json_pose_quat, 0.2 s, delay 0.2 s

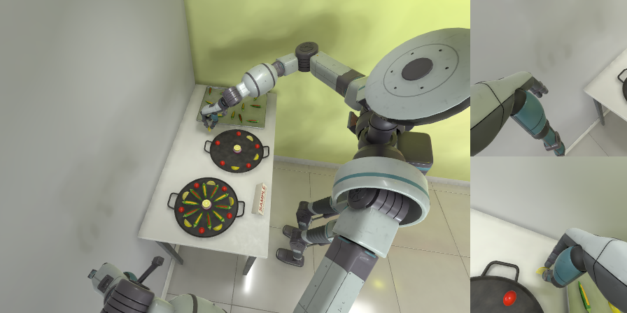R 782 -176 939, 2 12 -99, 100 4 2, 0, tips 21 43 153, 25 70 156, 9 55 84. L 638 659 1151, 0 0 -100, -100 0 0, 119, tips 21 13 152, 30 -130 154, 6 -130 154. Base. Camera 333 611 1925, 19 -54 -82, -93 -37 3
{"right": {"position": [0.782, -0.176, 0.939], "rotation": [0.035, -0.690, -0.721, -0.049], "gripper": 0.000, "thumb": [0.021, 0.043, 0.153], "index": [0.025, 0.070, 0.156], "middle": [0.009, 0.055, 0.084]}, "left": {"position": [0.638, 0.659, 1.151], "rotation": [0.001, -0.707, 0.707, 0.000], "gripper": 0.119, "thumb": [0.021, 0.013, 0.152], "index": [0.030, -0.130, 0.154], "middle": [0.006, -0.130, 0.154]}, "base": [0.000, 0.000, 0.000]}

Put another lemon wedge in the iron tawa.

{"right": {"position": [0.723, -0.101, 0.938], "rotation": [0.046, -0.580, -0.812, -0.044], "thumb": [0.023, 0.048, 0.152], "index": [0.025, 0.066, 0.154], "middle": [0.009, 0.054, 0.085]}, "left": {"position": [0.638, 0.659, 1.150], "rotation": [0.000, -0.707, 0.707, 0.000]}}
